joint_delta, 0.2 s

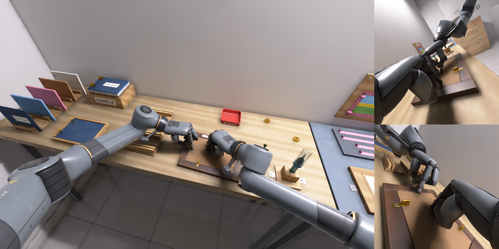R joints 17 51 -50 110 3 -24 56, 567 -89 874, 32 32 -89, 81 39 43, 0, tips 24 44 81, 24 48 124, 6 43 75, -13 41 67. L joints 51 31 -63 52 -41 63 85, 568 -17 880, -14 -46 -87, 1 88 -47, 0, tips 23 -43 81, 23 -46 123, 6 -44 75, -13 -40 67. Torso joints 677. Base. Head 0 45. Camera 127 1 1436, 71 0 -70, 0 -100 0

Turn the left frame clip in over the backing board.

R503492490480504501496500t500500500i499492497m500500500r500500500 L506491499482504505496500t500499500i500497501m500500500r500500500 B500500500 E500500
